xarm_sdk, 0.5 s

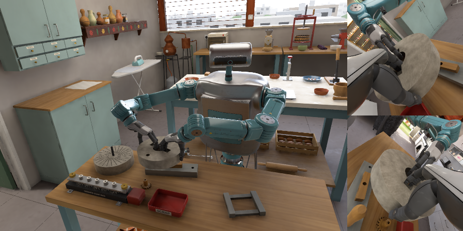R 557 -217 190, 0 15 -99, 0 99 15, 68, tips 16 6 125, 21 89 125, 5 90 125. L 559 -79 190, -1 -14 -99, 0 99 -14, 68, tips 16 -5 125, 20 -88 125, 5 -89 125. Base. Camera 1263 425 756, -75 -52 -40, -54 84 -7
right.set_servo_cartesian([557.2, -217.5, 189.9, 171.5, -0.2, 179.9])
right.set_gripper_position(604)
right.move_thumb(16.0, 6.4, 124.9)
right.move_index(21.0, 89.2, 125.5)
right.move_middle(4.7, 90.1, 125.5)
left.set_servo_cartesian([559.0, -79.1, 189.5, -172.0, -0.4, 179.8])
left.set_gripper_position(605)
left.move_thumb(16.0, -5.1, 125.0)
left.move_index(20.3, -87.8, 125.4)
left.move_middle(4.5, -89.2, 125.3)
base.move(0.0, 0.0, 0.0)

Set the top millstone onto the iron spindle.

right.set_servo_cartesian([559.3, -240.6, 201.0, 171.1, 0.8, 180.2])
right.set_gripper_position(475)
right.move_thumb(17.3, 39.1, 120.3)
right.move_index(20.4, 68.3, 124.2)
right.move_middle(4.3, 75.5, 123.3)
left.set_servo_cartesian([558.8, -101.6, 200.9, -170.8, 0.2, 180.3])
left.set_gripper_position(477)
left.move_thumb(17.5, -39.7, 119.9)
left.move_index(20.4, -66.7, 124.0)
left.move_middle(4.3, -76.7, 123.4)
base.move(-0.1, 0.0, 0.0)
